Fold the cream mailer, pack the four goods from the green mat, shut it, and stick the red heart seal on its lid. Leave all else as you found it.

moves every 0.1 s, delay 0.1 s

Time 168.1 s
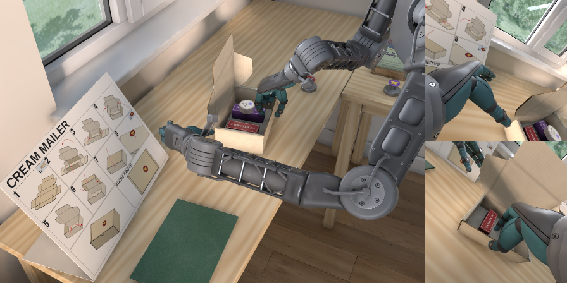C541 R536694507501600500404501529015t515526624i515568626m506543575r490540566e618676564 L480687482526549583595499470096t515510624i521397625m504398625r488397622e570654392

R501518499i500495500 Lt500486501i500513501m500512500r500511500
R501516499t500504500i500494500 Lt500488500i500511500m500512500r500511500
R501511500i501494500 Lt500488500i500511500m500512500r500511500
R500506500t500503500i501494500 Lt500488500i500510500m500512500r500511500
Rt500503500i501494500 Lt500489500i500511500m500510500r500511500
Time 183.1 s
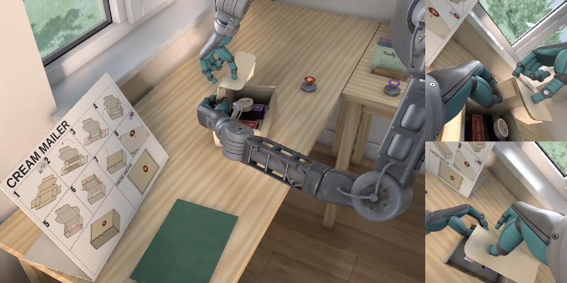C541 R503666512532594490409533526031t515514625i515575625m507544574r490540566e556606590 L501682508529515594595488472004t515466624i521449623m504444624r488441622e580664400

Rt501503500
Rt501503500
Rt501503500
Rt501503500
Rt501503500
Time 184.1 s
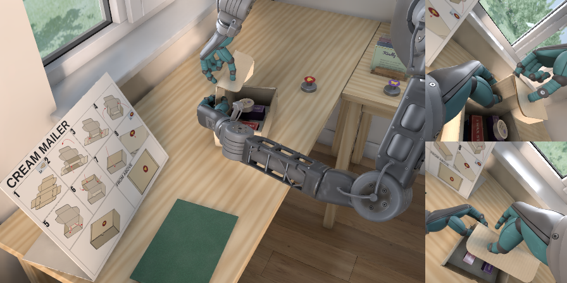C541 R503666512531595490409533526025t515520625i515575625m507544574r490540566e556606590 L501682508529515594595488472004t515465623i521448623m504444624r488442622e580664400

hold
hold
Re501507500 Lt502477490i499507497
Re503521499 Lt501481493i499504499m500505498r500505498
Re506534498 Lt500483494i499503499m500504498r500504498
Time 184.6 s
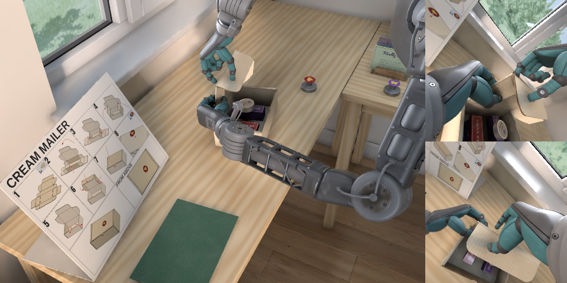C541 R503666512531595490409532526024t515520624i515575625m507544574r490540566e556609590 L500682508529515594595488472004t516465623i521447624m504444624r488442622e580664400

Re507539494 Lt500485495i499502499
Rt501500500e509541491 Lt500487495i500502499m501503498
Re510541488 Lt499487496i500501500m501503499r500503499
Re511540486 Lt499488497
Re511538483 Lt498488497
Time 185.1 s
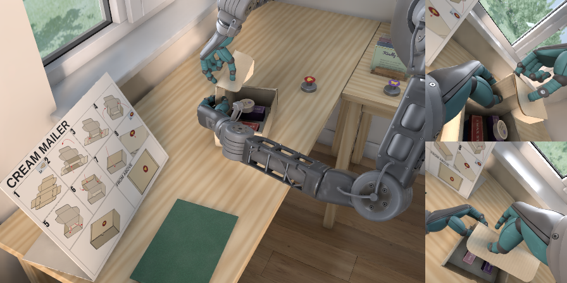C541 R503666512531595490409533526024t515520624i515575625m507544574r490540566e560625587 L501683508529515594595488472005t516465624i521446624m505444624r487442621e580664400

R501504500e512536481 Lt498489496
Re513534478 Lt498489496m500502499
Rt501500500e514532476 Li500501499
Re514530474
Re515528473 Lt498489497
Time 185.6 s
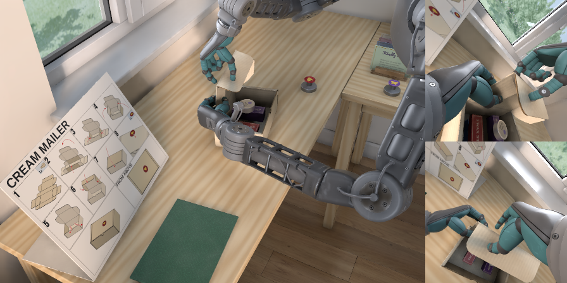C541 R503666512531594490409533526025t515519624i515575625m507544574r490540566e566642577 L501683508529515594595488472006t516466624i521446624m505444624r487442622e580664400

Re515525471
R501503501e516523469
R502503501501500501500t501500500i500497500e516521468 Lt498491497r500502499
R508504500503501509500i500496500e523524479 L501502501t499496499i500501500m500501500r500501500
R516503499505502518500i500496500e529525499 L500500500500500500500t500501500i500499500m500499500r500499500
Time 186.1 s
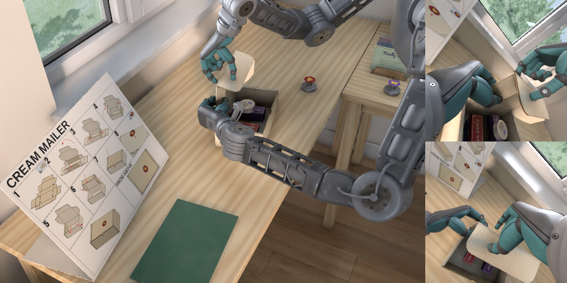C541 R503666512527596491408528527024t515519624i515572625m507544574r490540566e576657561 L501683508530515594595487472006t515467624i521447624m505444624r487442621e580664400

R517503499505501516500i500496500 L500499500t500502500i500497500m500497500r500497500
Ri500496500 L499498500t501504500i500494500m500495500r500496500
R500502501501500502500t499500500i500496500 L498497500500500501500t501513499i500484501m500488500r501490500
Ri500496500 Lt501517499i500482501m500483500r500485500
R502503500501501501500i500495500 L501500500501500502500t501516499i500485501m500486501
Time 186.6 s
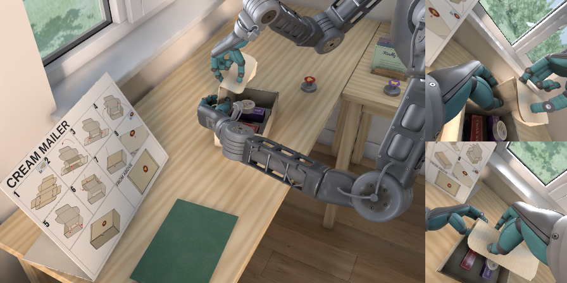C541 R507666512513599494405514529023t516518624i515567625m507544574r490540566e581661563 L501682508529515594595488472033t515480624i521432625m505432624r488431622e580664400

R505504499501500503500i500499500 L503501500501500503500t501511500r500492500
R506504499502500504500t500506500i501496499r500500499 L503501500502500504500t501505500m499497501
R506504499502500505500t500511499i501492498m500500497r500500497 L503500499502500504500i500499500
R511506498504500510500t500514498i501490497 L506501498503500509500t500498500
R519509495506500516500i501490497m500500497r500500497 L509502497505500516500t500497500
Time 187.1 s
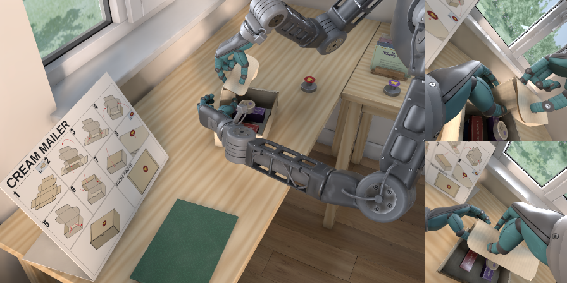C541 R509667511506600496405507529021t515519624i515565625m507544572r490540564e583662564 L502682507529515595596495472052t515491624i521425625m504424626r488424622e583666401

R525512493507501519500t501512498i502489497m500500497r500500497 L513505495506500519500t500495500i500499500
R525513493507501520500t501506499i501494499m500500497 L512505493506500520500t500494500
R521514494506500519500t500504500m500500497r500501497 L509504491506500519500t500493500
R518514495506500518500m500500497 L506505490506500518500t500494500
R515514496505500514500 L503505485505501514500t500494500
